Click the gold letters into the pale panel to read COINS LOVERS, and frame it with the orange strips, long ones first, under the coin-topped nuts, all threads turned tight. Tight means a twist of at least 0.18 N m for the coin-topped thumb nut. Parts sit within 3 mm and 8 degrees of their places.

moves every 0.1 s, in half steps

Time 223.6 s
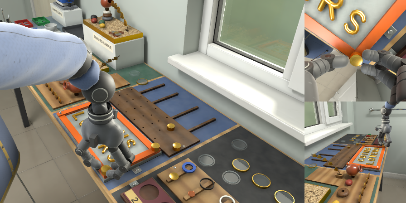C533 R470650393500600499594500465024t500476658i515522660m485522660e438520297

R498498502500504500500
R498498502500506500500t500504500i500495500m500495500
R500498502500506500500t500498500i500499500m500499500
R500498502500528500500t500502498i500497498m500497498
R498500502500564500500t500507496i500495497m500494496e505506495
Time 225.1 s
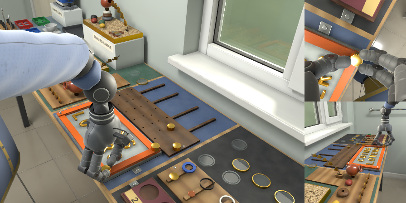C533 R471650394500600500439500421013t500481657i515517660m485517660e442525294

R496500501498596500500
R496500501498596500500e509508495
R496500501500594500500
R496500501500594500500e505510495
R496500501498596500500
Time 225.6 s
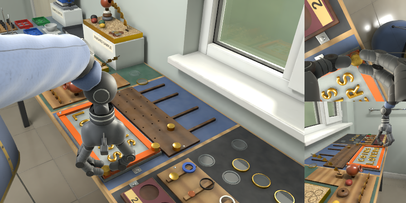C533 R471650393499600500400499499013t500481657i515517660m485517660e443526292

R496500501498596500500
R495500503500596500500e509512493
R495500503500596500500
R495500503498596500500e507510497
R497500504498596500500
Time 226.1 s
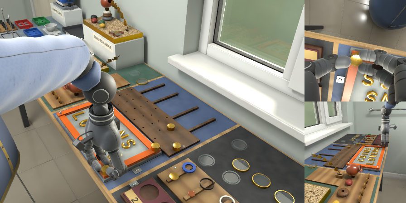C533 R471650393500600500437500578013t500481657i515516660m485517660e444528291

R497500504498594500500e507510495
R497500504500594500500
R497500504500596500500e507510493
R497500504500596500500
R497500504498596500500e507508495
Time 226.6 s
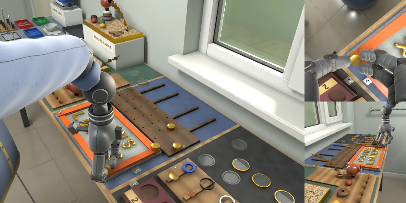C533 R470650393500600500522500598013t500481657i515516660m485517660e446530290

R497500504500594500500
R497500504500596500500e507510493
R497500504500592500500
R497500504498560500500
hold
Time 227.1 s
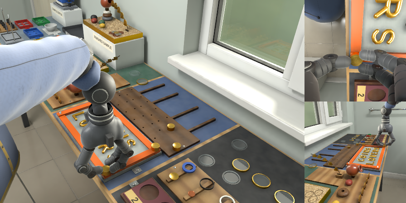C533 R470650393499600500583501556013t500481657i515516660m485517660e448532290

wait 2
R498498502500500500500
hold
Rt500508497i500492495m500491495
hold
Rt500505498i500494497m500494497
R498500502500496500500t500501499i500499499m500499499
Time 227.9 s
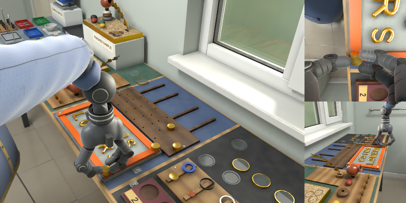C533 R470650393499600499586501552013t500481657i515516660m485517660e448532290

R498500502500494498500t500499500i500501500m500501500
Rt500497500i500503500m500503500
R500500502500484500500t500496500i500504500m500504500
R500498502500448500500e498500498
R500498502500418500500t500498500i500502500
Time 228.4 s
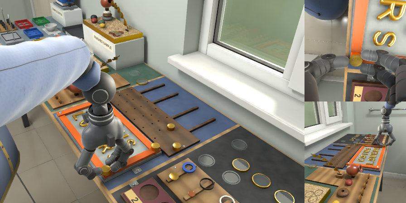C533 R470651393499600500579501562020t500477657i515520660m485520660e448532290

R498498502500406500500t500500501i500502500m500502500e494496499
R500498502500406500500t500500501i500502500
R500496502500406500500t500500501e494494499
R500498502500404500500
R500498502500404500500e496496499
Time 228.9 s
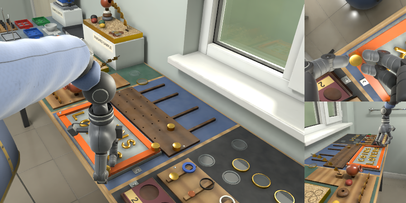C533 R471651393500600500494500600024t500476658i515522660m485522660e446530291

R498498502500404500500
R498496502500404500500e494494501
R500498502500404500500
R499498504500406500500e496494501
R497498504500406500500
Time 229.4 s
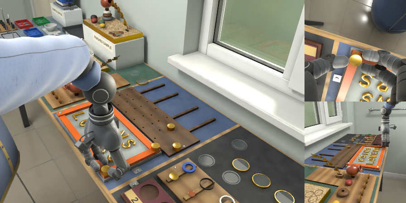C533 R471651393500600500418500557024t500476658i515522660m485522660e445528292

R497496504500404500500e494494501
R498498502500404500500
R498498502500406500500e494494501
R498498502500404500500
R497498504500404500500e494494501
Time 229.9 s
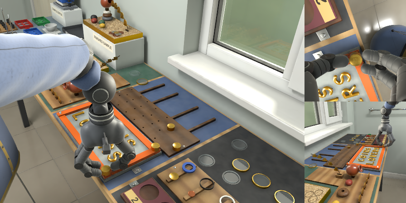C533 R471651394500600500404500471024t500476658i515522660m485522660e443526293

R497498504500404500500
R498496502500404500500e494494501
R498496502500404500500
R498498502500406500500e494494501
R498500502500406500500
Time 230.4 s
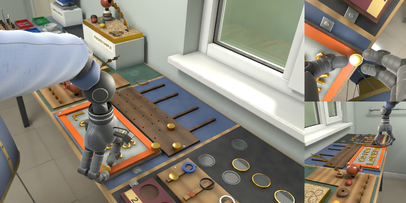C533 R470651394500600499462499407024t500476658i515522660m485522660e442524294

R498498502500404500500e494496499
R496498501500404502500
R496496501500404502500e494494501
R498498502502404500500
R498498502502404500500e492494499
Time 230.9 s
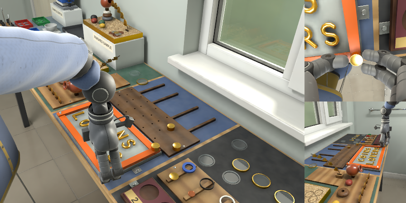C533 R470651394500600500550500413024t500476658i515522660m485522660e440522295

R498498500500406500500
R498496502500404500500e493494503
R498498502500426500500
R498498502500464500500
hold
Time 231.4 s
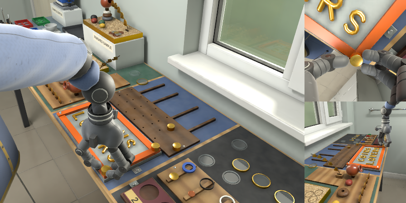C533 R470651394500600499594500465024t500476658i515522660m485522660e439520296

hold
R498498502500504500500t500505500i500496500m500496500
Ri500495500m500495500
R500498502500504500500t500505500i500495500m500495500
R500496502500512500500t500498500i500495500m500499500
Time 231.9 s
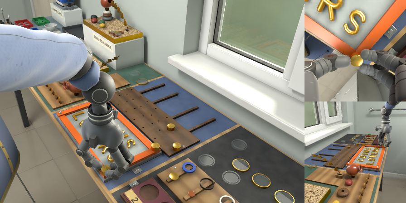C533 R470651394499600500593500464016t500480659i515519660m485519660e439521296

R498498502500544500500t500501499i500498499m500498499e501504494
R498498502500578498500t500507496i500495497m500493497
R498498502498594500500t500512493i500491494m500490494e507510493
R498498502498596500500t500512493i500489494m500488494
R496498501498596500500e507508493
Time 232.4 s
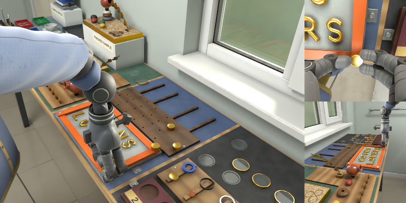C533 R470651394499600499550500414014t500481657i515517660m485518660e440522295

R496498501500598498500t500513494i500488494m500486494
R496498499500598500500m500486493e506510491
R496498499500598500500
R496498501498596500500e507508495
R496498501498596500500
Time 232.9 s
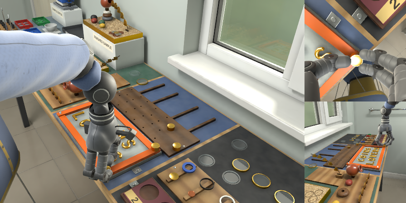C533 R471650394500600500463500407014t500481658i515517660m485518661e441524294

R496498501498598500500e507510495
R494498501498598500500
R494498501498598500500e507508493
R496498501500596500500
R496498501498598500500e507508493
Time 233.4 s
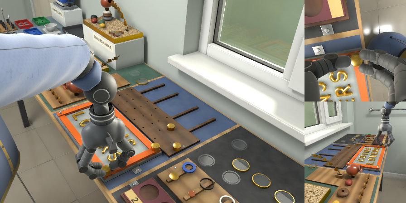C533 R471650393500600500407500463014t500481658i515517661m485518661e443526292

R495498503498598500500
R495498503498596500500e505508495
R495498503500596500500
R495498503500598500500e507510493
R495498503500598500500
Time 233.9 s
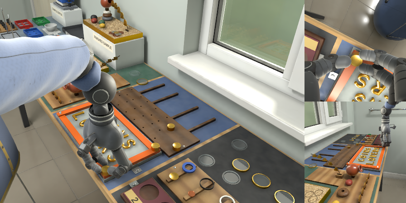C533 R471650393500600500419500558014t500481658i515516661m485518661e444528291

R495498503498598500500e507508495
R495498503498596500500
R495498503500596500500e505510495
R497498504500596500500
R497498504500580500500e505508495
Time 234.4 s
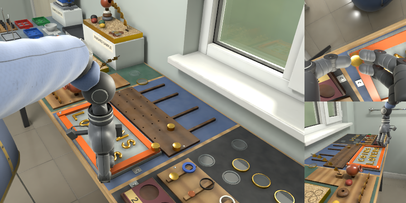C533 R470651393500600500495500600014t500481658i515516660m485518661e446530291

R497498504500564500500
R499498504500556500500
R502500502500550500500i500493495m500484491
R502500502500538500500e501504496
R502500502500526500500i500496497m500483490
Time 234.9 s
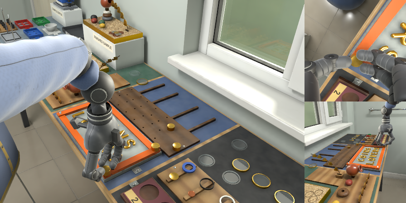C533 R470650393500600500540500592011t500482657i515511658m485520662e447531290

R498498502500500500500
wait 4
Rt500511495i500496498m500484490
Rt500505498i500498499m500492496
Rt500499500i500501500m500500501
Rt500498500i500502500m500502500
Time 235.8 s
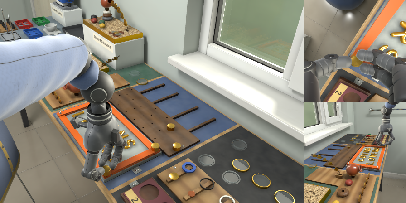C533 R470650393500600500542500591012t500482657i515512658m485520662e446531290

Rt500497500i500503500m500503500
Rt500496500i500505500m500504499
Rt500494500i500512501m500506499
Rt500495501i500514502m500503499
hold
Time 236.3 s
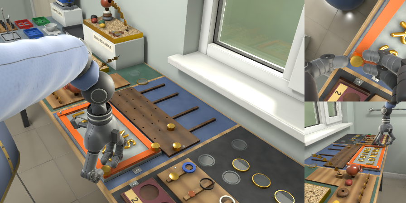C533 R470650393499600500542500591026t500475657i515522659m485526661e446531290

Rt500498501i500503501
hold
R500488502500498500500m500499499
R501472504500496500500
R513464510500476500500
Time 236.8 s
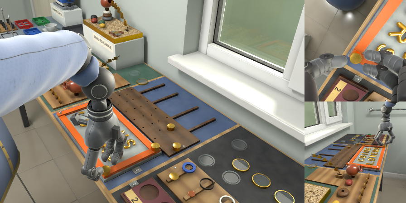C533 R470647393499600500539500592029t500473658i515525660m485525660e445530290

R529470519500446500500e499486520
R542480527500428500500e507486532
R546490530500422498500e513490534
R546496528500420498500e515492533
R546498528500420498500e515492535
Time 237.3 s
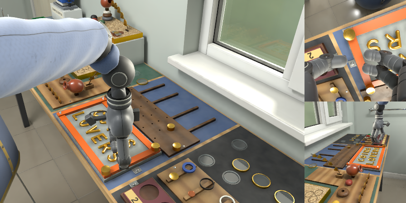C533 R481643400499600500478500598029t500473658i515525660m485525660e447526298

R546498528500420498500e515494535
R546498528500420498500e515494535
R544498528500422498500e512492536
R544498528500422498500e510490538
R544498528500420498500e510490538
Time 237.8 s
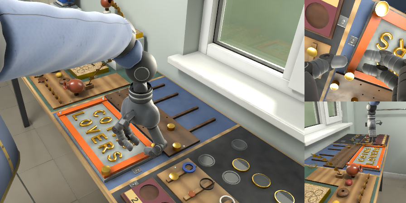C533 R495644407500600500414500551029t500473658i515525660m485525660e450523309

R546498528502420498500e510492538
R546498528502420498500e507490542
R546496526500422498500
R544496528500422498500
R544498529500420498500e506490548
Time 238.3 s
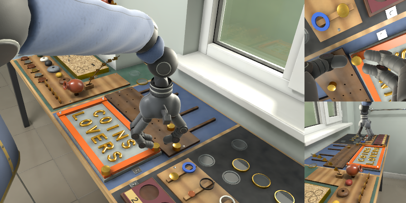C533 R508643415499600500402499478029t500473658i515525660m485525660e452520322

R546498528500420498500e504488549
R546496528501420496500e504490549
R544502528501422496500e521512534
R544510526500424498500e530522529
R533520520500442498500e524518526
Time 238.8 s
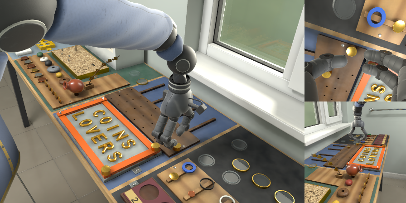C533 R521645422500600500441500419029t500473658i515525660m485525660e456520334

R516524513500468498500e518512515
R503516507500488498500e512510504
R498506502e506506499
hold
hold
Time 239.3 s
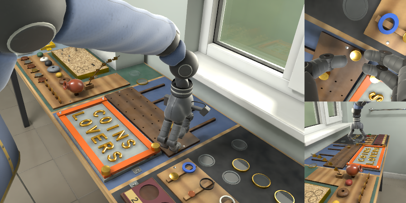C533 R522649423501600501449501414029t500473658i515525660m485525660e458521336

R500500502
R500512502e522522487
R500522502e536540478
R500526500
R500520502
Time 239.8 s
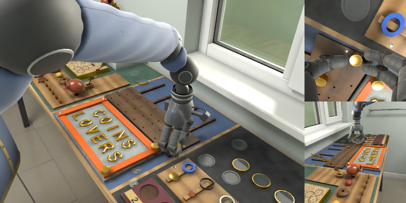C533 R522654422500600501448501414029t500473658i515525660m485525660e463527334

R497508504
hold
hold
R498498502
Rt500504500i500496500m500496500
Rt500505500i500495500m500495500
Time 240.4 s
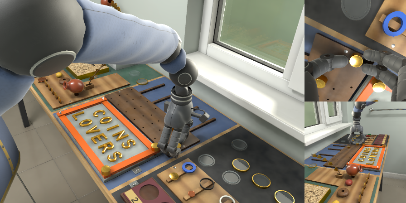C533 R522655423501600501448501414025t500475658i515523660m485523660e463527334

Ri500495500m500495500
Rt500503500i500495500m500495500
Rt500502500i500495500m500495500
Rt500499500i500495500m500495500
Rt500500499i500499499m500499499
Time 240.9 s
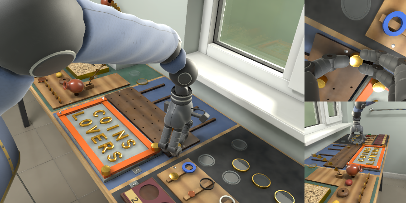C533 R522654423501600501448501414017t500477659i515517660m485517660e463527334

Rt500505497i500497498m500497498
Rt500510495i500495497m500495497
Rt500510495i500494497m500494497
R498494502t500510496i500492497m500491496
R498482502
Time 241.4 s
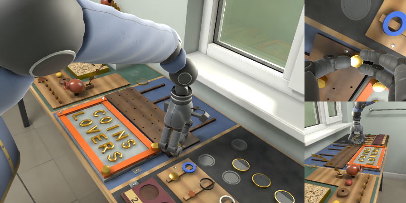C533 R522654423501600501448501414014t500481657i515517660m485517660e463527334

R493464503500498500500i500491496
R476448510500486500500
R454442519500468500500m500490495
R426462530500450500500
R406484539500436500500e463464514
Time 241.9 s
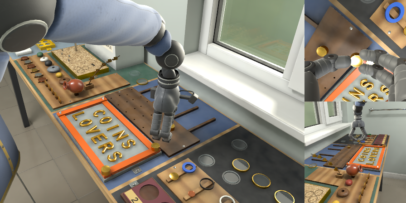C533 R513644426501600501469501405014t500481657i515517660m485517660e456520334

R400496542498430500500
R398498542498428500500
R398498542500430502500
R396498542500430502500
R396498542500430502500e472474524
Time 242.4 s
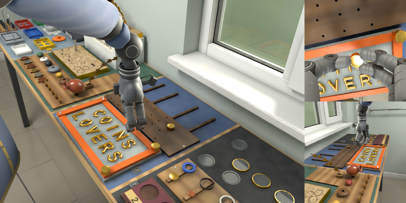C533 R483644438501600500540500408014t500481657i515517660m485517660e446511340

R396498544500428502500e469474527
R398498544500428502500e471478528
R398498542500430502500e473480528
R398498542500430502500e475480530
R398498542500430502500e474482532
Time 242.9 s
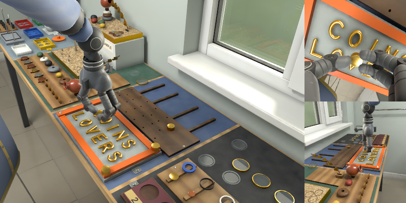C533 R455644449501600500588499453013t500481657i515517660m485517660e437504349

R398498542499430504500t500508497e474484534
R398498544501430504500e474484536
R398498544502430502500
R400500542502432502500
R413504536500440502500
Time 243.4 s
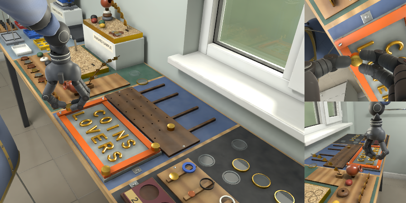C533 R428644459500600500599500515013t500481657i515516660m485517660e428498360

R430510529500452502500e484494536
R456518519500470502500e497502528
R480522509502486502500e511508518
R495514505
hold
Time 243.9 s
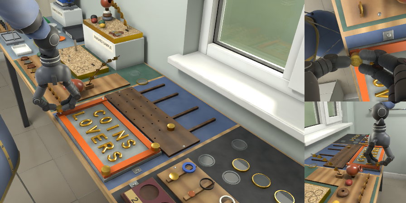C533 R421648462500600500594500534013t500481657i515516660m485517660e426498367

hold
hold
R498504500t500508497m500489494
R496510499
R496512499
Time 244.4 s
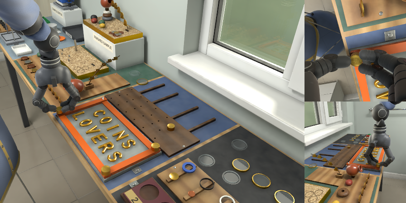C533 R420650462499600500594501534013t500481658i515516660m485517660e427498368

R498510502
hold
hold
R498506502498540500500
R498504502498580500500e520512501
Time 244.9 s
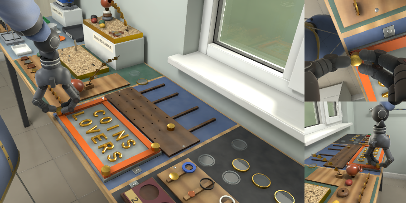C533 R420650462499600499599501515013t500480658i515516660m485517660e428499368

R497504504500594500500
R497504504500596500500e522512500
R498504502498596500500
R498504502498596500500e522514502
R498502502500596500500
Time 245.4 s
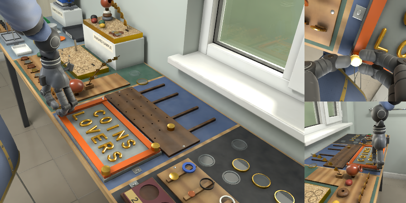C533 R420650462499600500574501433013t500480658i515516660m485517660e434502367

R498502502500596500500e523514498
R498502500498596500500
R498502502498598500500
R498502502498596500500e520516501
R498502502498596500500
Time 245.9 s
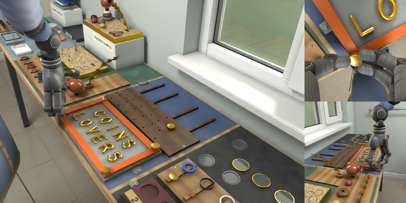C533 R421650463499600500494500400013t500480658i515516660m485517660e440506366

R496502501498598500500e520514501
R496502499498596500500
R496502499498594500500e520514501
R496502501498596500500
R496502501500596500500e520516499
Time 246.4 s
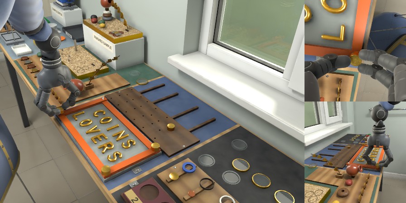C533 R421650462499600500419499442013t500480658i515516659m485516660e445509366

R496502499500596500500
R496502499498596500500
R496502501498596500500e520516501
R496502501498596500500
R496502501500596500500e518516499
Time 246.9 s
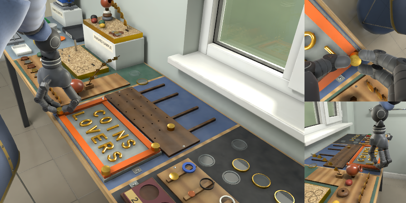C533 R421650462500600500404500527013t500480658i515515659m485516660e450513366

R496502501500596500500
R496502501500596500500e520516499
R496502501498596502500
R496502501498596500500e520518501
R496502501500596500500e516516499
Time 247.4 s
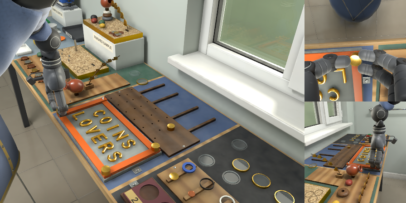C533 R421650462499600499452500588013t500480658i515515659m485516660e454517366

R496502501500596500500
R496502501500596500500e520518501
R496502501498588500500
R496502501498554500500
R498502502500518500500
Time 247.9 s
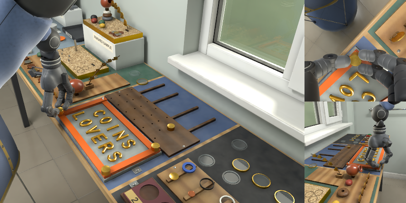C533 R421650462499600499527501596013t500480658i515515659m485516660e458520366

hold
hold
R498498502
hold
hold
